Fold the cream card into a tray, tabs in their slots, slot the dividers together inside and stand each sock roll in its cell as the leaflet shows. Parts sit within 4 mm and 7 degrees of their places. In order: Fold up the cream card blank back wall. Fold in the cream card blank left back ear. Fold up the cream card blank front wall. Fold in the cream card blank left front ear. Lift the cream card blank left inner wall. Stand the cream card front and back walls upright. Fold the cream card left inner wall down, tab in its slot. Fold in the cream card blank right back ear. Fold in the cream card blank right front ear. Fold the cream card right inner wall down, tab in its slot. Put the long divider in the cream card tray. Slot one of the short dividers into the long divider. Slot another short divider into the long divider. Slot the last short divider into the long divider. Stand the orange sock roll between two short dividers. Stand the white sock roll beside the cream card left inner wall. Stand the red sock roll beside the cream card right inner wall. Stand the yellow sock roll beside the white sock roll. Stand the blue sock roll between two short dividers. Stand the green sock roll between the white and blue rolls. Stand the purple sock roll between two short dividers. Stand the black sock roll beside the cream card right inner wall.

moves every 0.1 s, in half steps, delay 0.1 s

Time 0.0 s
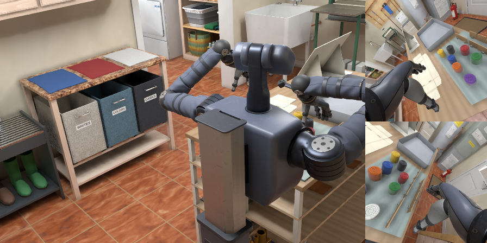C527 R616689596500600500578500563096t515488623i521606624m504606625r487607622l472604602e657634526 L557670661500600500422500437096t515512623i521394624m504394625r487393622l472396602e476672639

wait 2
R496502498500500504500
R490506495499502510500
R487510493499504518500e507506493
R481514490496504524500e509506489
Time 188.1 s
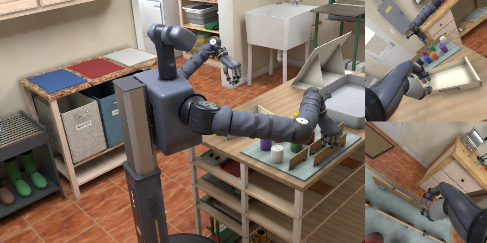C527 R639725610491599510565514426013t515533624i524561625m506561626r490540566l479539560e591673552 L551689720509599489434514574013t515467625i523440625m506439625r490460566l478461559e472690731

hold
R498506500
hold
hold
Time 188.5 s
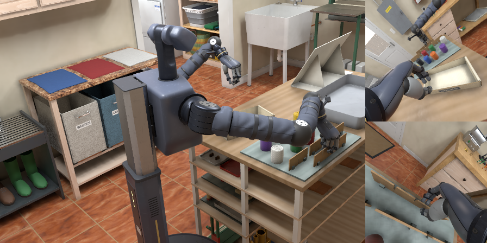C527 R638729611491599510565514426013t515533624i524561625m506561626r490540566l479539560e590675552 L551689720509599489434514574013t515467625i523440625m506439625r490460566l478461559e472690731

Rt500505500i500496500m500495500
hold
Rt500505500i500495500m500494500
Rt500505500i500495500m500494500
Rt500505500i500495500m500494500
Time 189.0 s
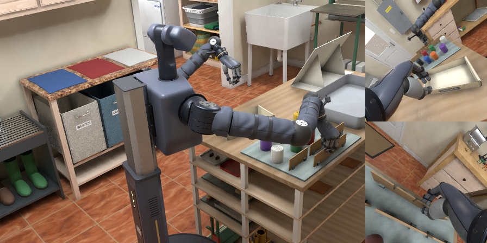C527 R638729611491599510565514426004t515537624i524557625m506556626r490540566l479539560e590675552 L551689720509599489434514574013t515467625i523440625m506439625r490460566l478461559e472690731

Rt501500500i500495500m500499499
Rt501506498i499498499m500497498
Rt501512495i498497498m499495496r500500497l500500498
R500498500t502518493i498496497m499493496l501500497 L498500502
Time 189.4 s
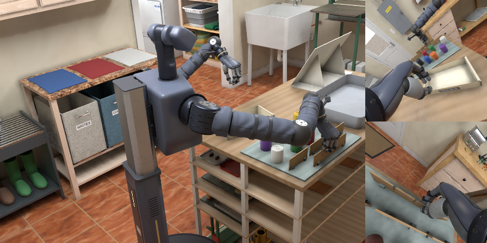C527 R638729610491599510565514426002t515537625i524553626m507554626r490540566l479539560e590675552 L551689720509599489434514574013t515467625i523440625m506439625r490460566l478461559e472690731

R500476500t502515494i498494497r500500497e502486496 L491500513
R500450500t502514495m499492497r500500497l501501497e504474494 L484500527
R500424500r500500497e506464497 L481498533
R498410504502498500500l500500498e506460497 L484500527
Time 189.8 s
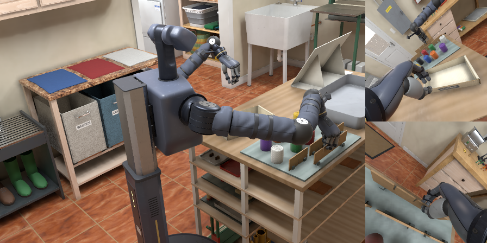C527 R639724610491599510565514426000t515540624i523554625m506554625r490540562l479539556e591672552 L550689723509599489434514574013t515467625i523440625m506439625r490460566l478461559e471690732

R489408513502488500500r500500497l500500498e506456498 L491500515
R480420524500476498500e506448500
R473444534500468498500t501513495r500501497l500501498e504456500
R469466540502464498500
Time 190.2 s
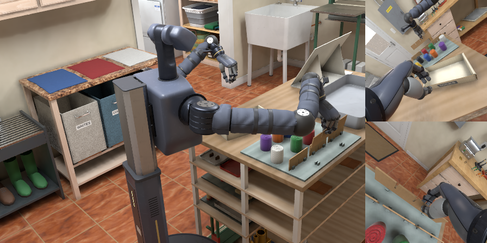C527 R636706613491599510572514432000t515540624i523554625m506553626r490540559l479540554e592663551 L548689727509599489434514574013t515467625i523440625m506439625r490460566l478461559e469689732

R467478541502462498500
R468480544504462496500r499501499l500501498
R467482541504462496500
R467480541502462496500
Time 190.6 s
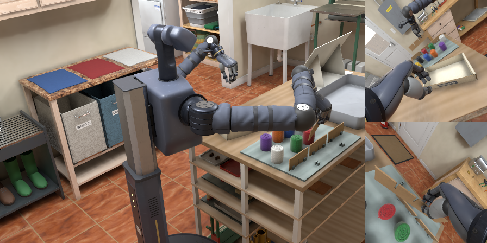C527 R629700623491599509589513457000t515540624i523554625m506553626r490541557l478541552e592659551 L548689727509599489434514574013t515467625i523440625m506439625r490460566l478461559e469689732

R467482541502462496500r500501499
R466484543502460498500
R466488543502460498500e501490508
R466490543504462496500
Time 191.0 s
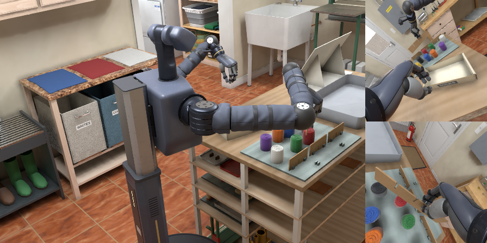C527 R623696631490599508598511481000t515540624i523554625m506553626r490542556l478542551e592659552 L548689727509599489434514574013t515467625i523440625m506439625r490460566l478461559e469689732

R464494543504462496500
R466496543502462496500
R467498541502462498500
R467500541502462498500
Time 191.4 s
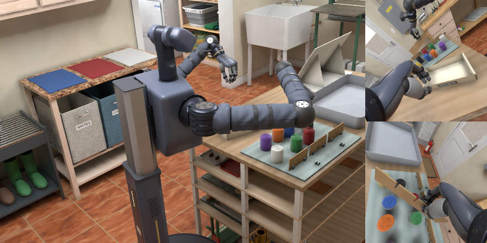C527 R616695640491599507599508509000t515540624i523554625m506553626r490542556l478542551e592658554 L548689727509599489434514574013t515467625i523440625m506439625r490460566l478461559e470690732

R467500541502462496500t500513496r500501500
R467500541504462496500
R469498540504462496500
R469500540502462496500
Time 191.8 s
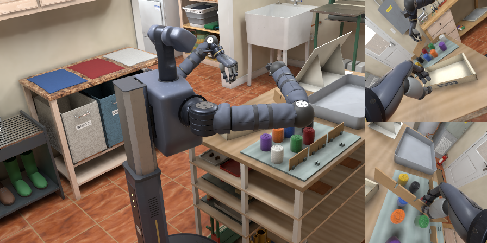C527 R609695649491599506593506537000t514539624i523554625m506553626r490543556l478542551e593659557 L548689727509599489434514574013t515467625i523440625m506439625r490460566l478461559e470690732

R469500540502462496500
R469500540504462498500
R469500540504462498500
R467500539502462496500
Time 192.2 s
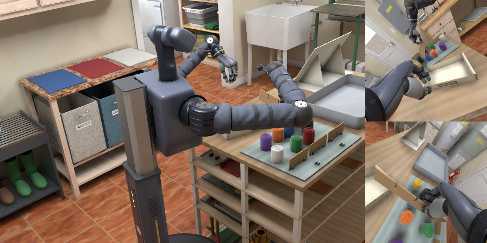C527 R602695658492600505579503561000t514540624i523554625m506553626r490543556l478542551e593661560 L548689727509599489434514574013t515467625i523440625m506439625r490460566l478461559e470690732

R467500539502462496500
R469498542504462496500
R467498541504462498500
R467500541502462498500
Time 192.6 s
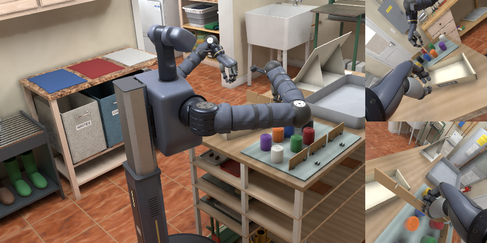C527 R595695667494600505559500581000t514540624i523554625m506553626r490543556l478542551e592662565 L548689727509599489434514574013t515467625i523440625m506439625r490460566l478461559e470690732

R467504541502462496500
R466508543502462496500
R464512543502462496500
R464516543504462496500e491510537
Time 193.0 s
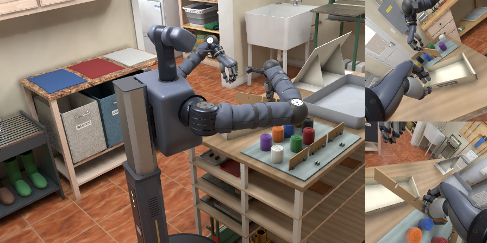C527 R588696676494600504534498594000t514540624i523554625m506553626r490543556l478542551e591664572 L548689727509599489434514574013t515467625i523440625m506439625r490460566l478461559e470690732

R467520541504462498500e491508535
R467524539502462498500e489512535
R467526539502462496500e484522543
R467524541504462496500e484516543
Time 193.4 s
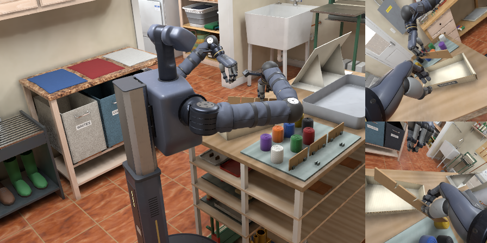C527 R581700685495600505506496600000t514540624i523554625m506553626r490543556l478542551e589666580 L548689727509599489434514574013t515467625i523440625m506439625r490460566l478461559e469690732

R467528541504462496500t499513495i499494498m500492495e484508545
R469528542502464496500
R471524540502464496500
R471524534502468498500
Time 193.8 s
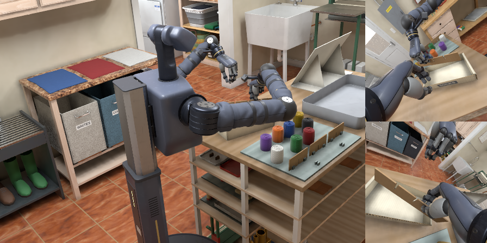C527 R574705694497600505478494597000t514540624i523554625m506553625r490543556l478542551e586669590 L548689727509599489434514574013t515467625i523440625m506439625r490460566l478461559e469689732

R478518526502476498500
R485512517502484498500
R493506507502492498500
hold
